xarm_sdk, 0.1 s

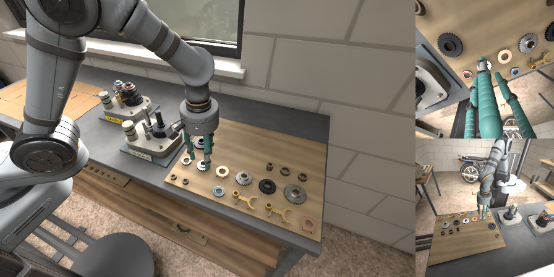R 388 -365 62, -1 0 -100, 30 -95 -1, 53. Base. Camera 27 -577 557, 63 33 -70, 43 -90 -4
arm.set_servo_cartesian([388.3, -365.4, 61.8, -179.7, 0.2, 17.3])
arm.set_gripper_position(355)
base.move(0.0, 0.0, 0.0)

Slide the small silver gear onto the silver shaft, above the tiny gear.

arm.set_servo_cartesian([388.9, -364.5, 48.8, -179.7, 0.2, 17.3])
arm.set_gripper_position(275)
base.move(0.0, -0.1, 0.0)
